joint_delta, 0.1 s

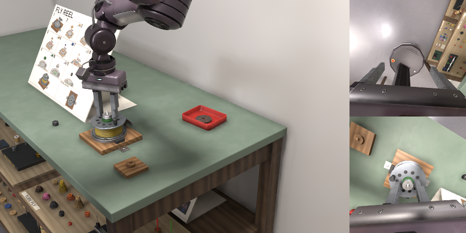R joints -1 57 -14 90 -74 -33 135, 362 -415 84, 0 0 -100, 72 70 0, 35. L joints -27 17 -24 135 12 -104 42, 272 142 191, 0 0 -100, 42 -91 0, 110. Torso joints 930. Base. Camera -707 -124 623, 81 -37 -45, -43 -90 -2

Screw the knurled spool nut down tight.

R517527457504521526271500 L500500499500500500501500 B500500500
